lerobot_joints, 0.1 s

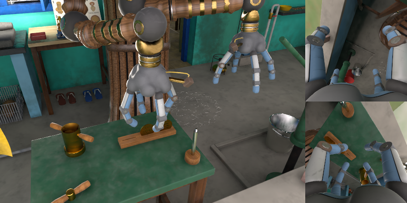R joints 1 35 -42 82 23 -108 109, 672 43 169, 0 -1 -100, 40 -92 1, 78, tips 0 -48 179, 48 0 179, 0 49 179, -49 0 179. L joints -51 53 113 130 -41 -94 7, 446 419 184, 13 6 -99, 1 -100 -6, 195, tips 0 110 179, 110 0 179, 0 -110 179, -110 0 179. Torso joints 498. Base. Camera 1266 27 609, -84 4 -54, 4 100 1
{"right_j1.pos": 0.8, "right_j2.pos": 34.6, "right_j3.pos": -41.6, "right_j4.pos": 81.9, "right_j5.pos": 22.8, "right_j6.pos": -108.1, "right_j7.pos": 109.2, "right_grip.pos": 40, "right_thumb_x.pos": 0.0, "right_thumb_y.pos": -48.4, "right_thumb_z.pos": 179.3, "right_index_x.pos": 48.5, "right_index_y.pos": 0.3, "right_index_z.pos": 179.1, "right_middle_x.pos": -0.2, "right_middle_y.pos": 49.0, "right_middle_z.pos": 179.2, "right_ring_x.pos": -48.7, "right_ring_y.pos": -0.3, "right_ring_z.pos": 179.2, "left_j1.pos": -50.7, "left_j2.pos": 53.4, "left_j3.pos": 113.2, "left_j4.pos": 129.8, "left_j5.pos": -41.1, "left_j6.pos": -93.5, "left_j7.pos": 7.1, "left_grip.pos": 100, "left_thumb_x.pos": 0.0, "left_thumb_y.pos": 109.7, "left_thumb_z.pos": 178.9, "left_index_x.pos": 109.8, "left_index_y.pos": 0.0, "left_index_z.pos": 178.8, "left_middle_x.pos": 0.0, "left_middle_y.pos": -109.8, "left_middle_z.pos": 178.8, "left_ring_x.pos": -109.8, "left_ring_y.pos": 0.0, "left_ring_z.pos": 178.8, "t1.pos": 498.4, "forward.pos": 0.0, "left.pos": 0.0, "turn_left.pos": 0.0}

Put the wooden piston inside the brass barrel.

{"right_j1.pos": -4.4, "right_j2.pos": 39.3, "right_j3.pos": -42.5, "right_j4.pos": 75.6, "right_j5.pos": 26.1, "right_j6.pos": -105.1, "right_j7.pos": 104.1, "right_grip.pos": 40, "right_thumb_x.pos": 0.0, "right_thumb_y.pos": -48.3, "right_thumb_z.pos": 179.3, "right_index_x.pos": 48.3, "right_index_y.pos": 0.3, "right_index_z.pos": 179.0, "right_middle_x.pos": -0.1, "right_middle_y.pos": 48.7, "right_middle_z.pos": 179.1, "right_ring_x.pos": -48.8, "right_ring_y.pos": -0.4, "right_ring_z.pos": 179.1, "left_j1.pos": -50.7, "left_j2.pos": 53.4, "left_j3.pos": 113.2, "left_j4.pos": 129.7, "left_j5.pos": -41.1, "left_j6.pos": -93.6, "left_j7.pos": 7.1, "left_grip.pos": 100, "left_thumb_x.pos": 0.0, "left_thumb_y.pos": 109.7, "left_thumb_z.pos": 178.9, "left_index_x.pos": 109.8, "left_index_y.pos": 0.0, "left_index_z.pos": 178.8, "left_middle_x.pos": 0.0, "left_middle_y.pos": -109.8, "left_middle_z.pos": 178.8, "left_ring_x.pos": -109.8, "left_ring_y.pos": 0.0, "left_ring_z.pos": 178.8, "t1.pos": 498.0, "forward.pos": 0.0, "left.pos": 0.0, "turn_left.pos": 0.0}
